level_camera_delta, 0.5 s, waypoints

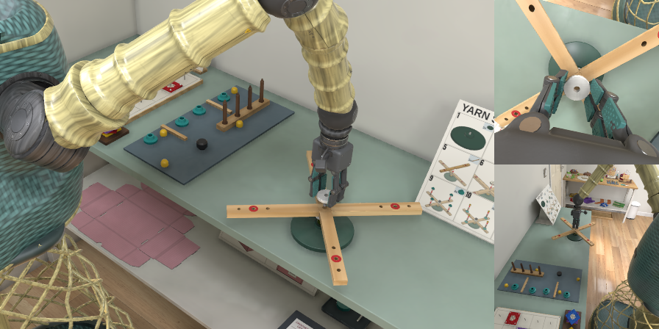R 215 981 1204, 0 100 0, -72 0 70, 42. Base. Camera 1109, 1 60 80, 100 -2 0

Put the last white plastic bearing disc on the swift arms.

R499513499500500500490 B500500500
